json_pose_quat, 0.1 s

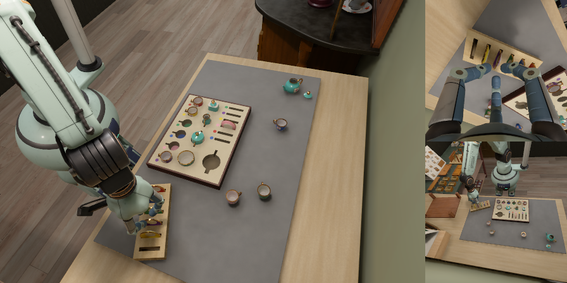R 381 -217 103, 1 -2 -100, -25 97 -2, 20, tips 0 -19 146, 15 9 146, -15 9 146. Base. Camera 660 -344 682, -28 53 -80, 93 36 -8
{"arm": {"position": [0.381, -0.217, 0.103], "rotation": [0.002, -0.126, 0.992, -0.011], "gripper": 0.020, "thumb": [0.000, -0.019, 0.146], "index": [0.015, 0.009, 0.146], "middle": [-0.015, 0.009, 0.146]}, "base": [0.000, 0.000, 0.000]}

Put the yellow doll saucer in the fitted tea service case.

{"arm": {"position": [0.388, -0.236, 0.094], "rotation": [0.005, -0.182, 0.983, -0.019], "gripper": 0.016, "thumb": [0.000, -0.019, 0.147], "index": [0.016, 0.009, 0.147], "middle": [-0.016, 0.010, 0.147]}}
